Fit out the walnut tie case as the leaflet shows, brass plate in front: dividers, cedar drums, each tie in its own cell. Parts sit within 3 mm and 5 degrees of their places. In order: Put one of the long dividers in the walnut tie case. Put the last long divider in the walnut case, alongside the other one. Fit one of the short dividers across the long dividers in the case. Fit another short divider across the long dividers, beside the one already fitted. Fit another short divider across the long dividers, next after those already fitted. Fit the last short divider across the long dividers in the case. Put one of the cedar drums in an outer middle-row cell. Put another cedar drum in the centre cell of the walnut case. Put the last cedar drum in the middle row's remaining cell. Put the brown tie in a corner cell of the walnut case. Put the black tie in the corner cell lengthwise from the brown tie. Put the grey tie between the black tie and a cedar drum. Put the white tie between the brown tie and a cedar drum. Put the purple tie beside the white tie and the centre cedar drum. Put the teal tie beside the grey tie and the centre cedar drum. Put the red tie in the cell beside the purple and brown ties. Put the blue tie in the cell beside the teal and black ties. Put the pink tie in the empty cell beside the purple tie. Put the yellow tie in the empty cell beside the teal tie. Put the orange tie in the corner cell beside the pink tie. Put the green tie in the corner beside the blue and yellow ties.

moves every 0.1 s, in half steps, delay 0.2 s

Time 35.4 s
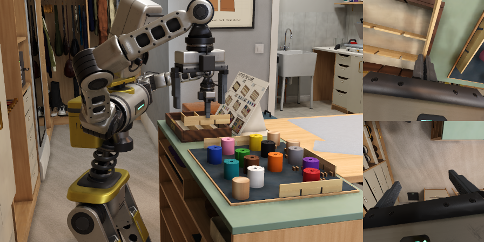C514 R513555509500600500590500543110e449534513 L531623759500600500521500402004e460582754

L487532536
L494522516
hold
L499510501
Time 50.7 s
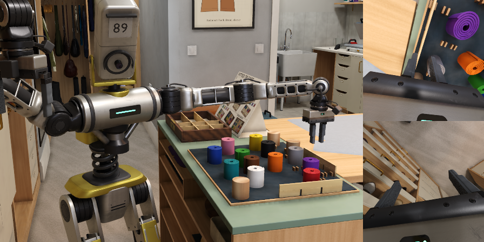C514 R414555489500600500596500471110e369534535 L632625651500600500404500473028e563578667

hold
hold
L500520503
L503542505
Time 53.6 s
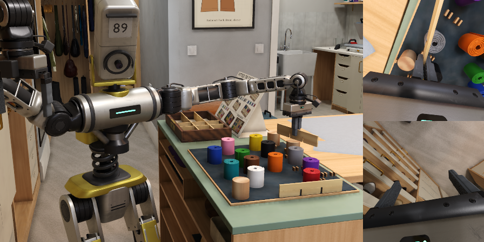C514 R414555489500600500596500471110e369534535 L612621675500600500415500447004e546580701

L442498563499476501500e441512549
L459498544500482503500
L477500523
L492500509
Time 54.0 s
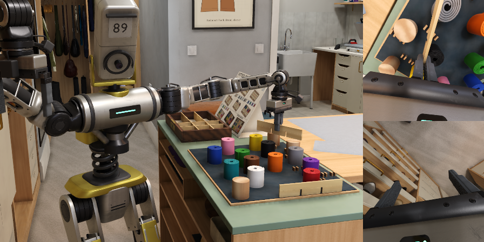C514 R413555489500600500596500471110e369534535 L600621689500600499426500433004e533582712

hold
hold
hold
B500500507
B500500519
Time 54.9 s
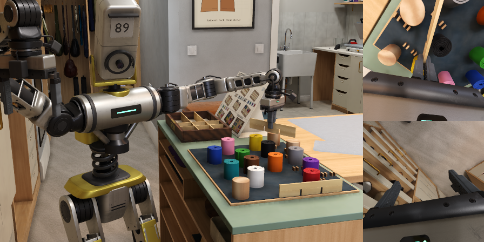C514 R423555488500600500598500478110e378534529 L594621701499600500432499427004e524582721

R501500501 L499500501 B500500572
B500500574
B500500573
B500500568
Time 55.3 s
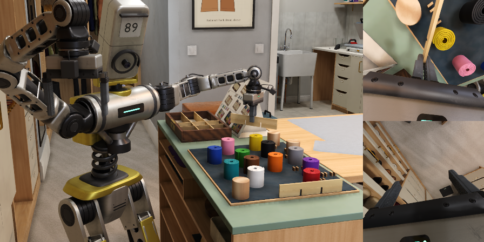C514 R452555488500600500600500498110e400534519 L576620731500600499448499414004e502582737

B500500560
B500500549
R499500499 B500500537
L501500499 B500500522
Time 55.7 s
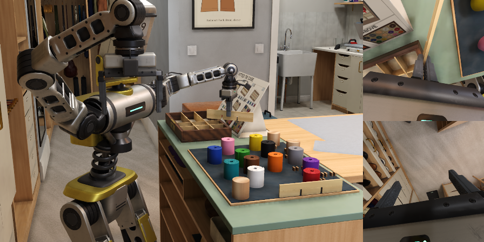C514 R479555493500600500598500517110e420534514 L553621756500600499466499406004e481582746

hold
R497500497 L503500497
hold
hold
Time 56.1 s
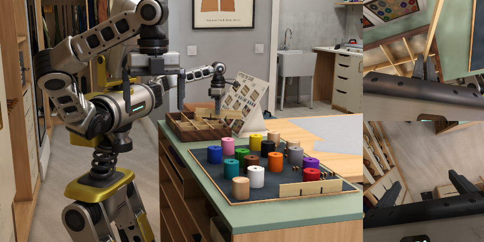C514 R486555496500600500597500523110e424534513 L546621762500600499471499404004e477582748

hold
L488500519500494500500
L474502541500486500500
Re500500500 L459504565500478500500e472484502
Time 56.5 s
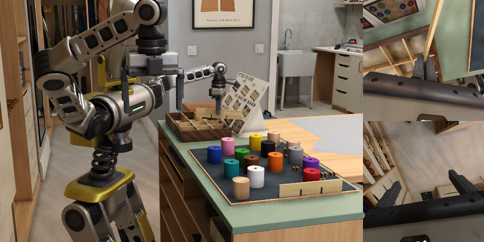C514 R485555495500600500597500523110e424534513 L546621762500600499471499404004e477582748

L450504581500474500500e475484502
L446502588500470500500e479494500
L447504587503470500500
L445504587503470500500
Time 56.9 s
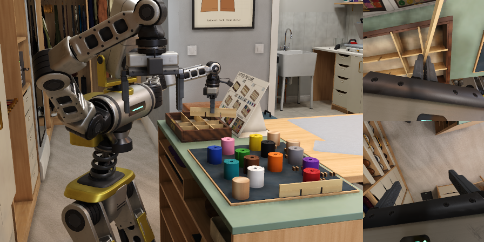C514 R485555495500600500597500523110e424534513 L537621776500600499488499401004e472580748

L445504587501472501500
L447510584500472500500
L452520578501474501500
L467530556501482501500
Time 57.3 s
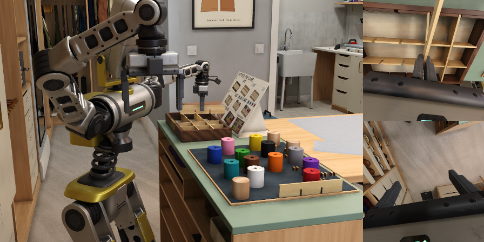C514 R485555495500600500597500523110e424534513 L526622795500600499510499400004e472578748

L485532529503490500500
L496522510
L499508501
hold
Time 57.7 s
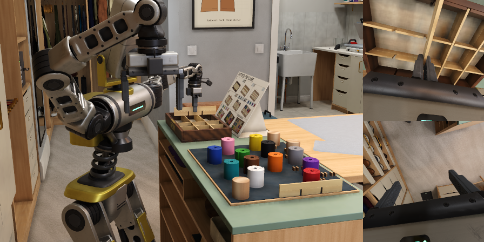C514 R485555495500600500597500523110e424534513 L519628805500600500522500402004e475579748

hold
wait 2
L497508500
L496516502
L496518502
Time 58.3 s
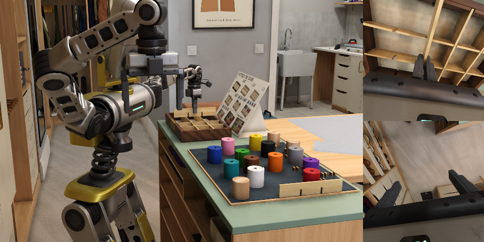C514 R485555495500600500597500523110e424534513 L519629805500600500522500402004e475579748

L499520501499500499500
L500526500e501518499
L500532500
L500536500
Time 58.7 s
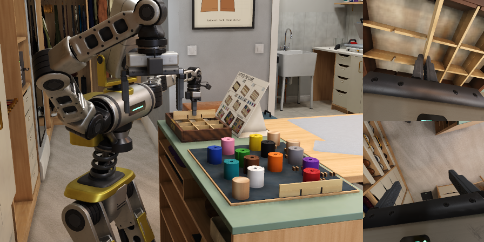C514 R485555495500600500597500523110e424534513 L519633805500600499521499402004e475582748

L499534499
L500528500
L500522500
hold
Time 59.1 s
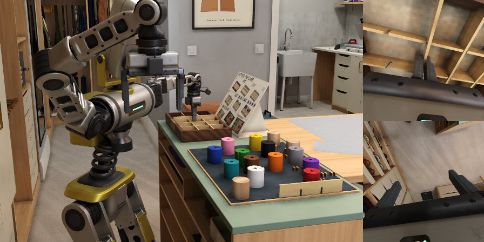C514 R485555495500600500597500523110e424534513 L519641805500600499521499402004e475584748

hold
hold
L500504500500500500514
hold
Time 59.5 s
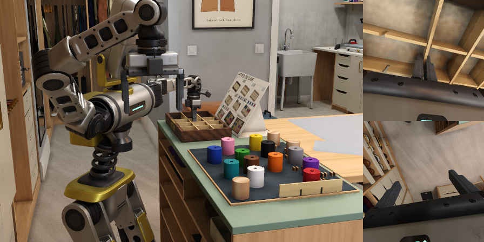C514 R485555495500600500597500523110e424534513 L519642805500600499521499402004e475585748

hold
hold
L500484500
L500460500
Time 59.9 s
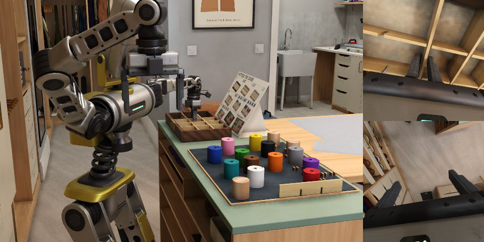C514 R485555495500600500597500523110e424534513 L519643805500600499521499402018e475585748

L502436491
L510418474501500499500
L522430448501500496500e460488502
L533462420500500494500e452504497
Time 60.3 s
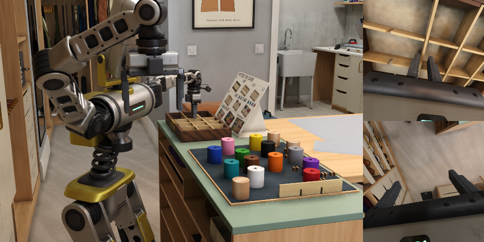C514 R485555495500600500597500523110e424534513 L520631803501600500522500402018e472580748

L539488401500500494500e453516496
L543498394501500493500
L543500394501500493500
L543502394499500492500
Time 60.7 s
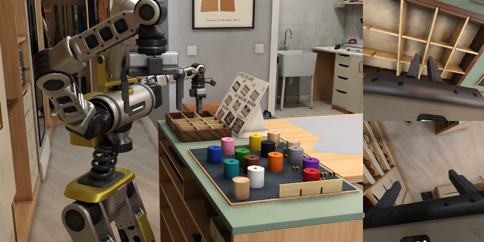C514 R485555495500600500597500523110e424534513 L527625784505600501522500402018e462582748

L544502392498500493500
L541502393498500493500e503512500
L541500393501502493500e510512501
L543500394501500493500e521506503
